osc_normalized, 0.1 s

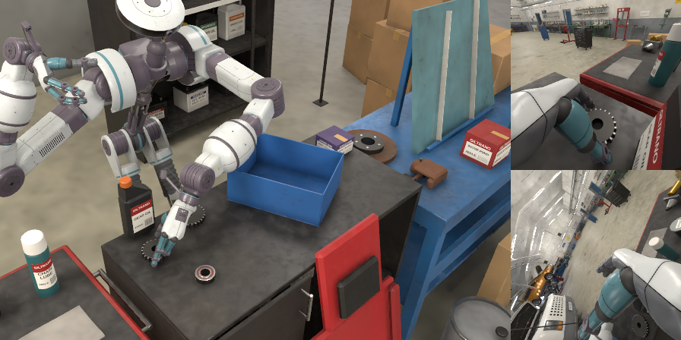R 410 -428 504, 70 71 -4, 68 -69 -25, 119, tips 21 -14 152, 30 130 154, 6 130 155. L 679 -413 27, -32 -38 -87, -78 63 1, 70, tips 22 5 154, 22 -117 156, 8 -54 93. Camera 1730 -1017 1217, -58 56 -60, 68 74 3

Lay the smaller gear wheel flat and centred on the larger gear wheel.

[0.000, 0.000, 0.000, 0.000, 0.000, 0.000, -1.00, 0.000, 0.000, 0.000, 0.000, 0.000, 0.000, 0.000, 0.000, 0.000, -0.002, 0.000, -0.007, 0.000, 0.000, 0.000, -0.18, 0.000, 0.000, 0.000, 0.000, 0.000, 0.000, 0.000, 0.000, 0.000]
